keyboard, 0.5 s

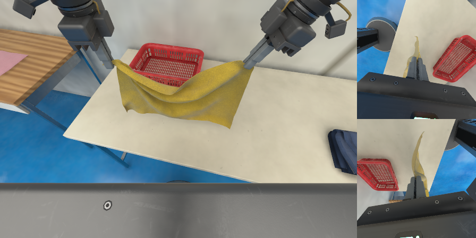R 189 227 320, -35 94 8, 0 9 -100, 2. L -186 226 319, 0 100 8, 0 -8 100, 3. Base. Head 0 58. Camera 1398, 0 85 53, 100 0 0

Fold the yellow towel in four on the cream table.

R> x1 L> x2 B 0 0 -12.7
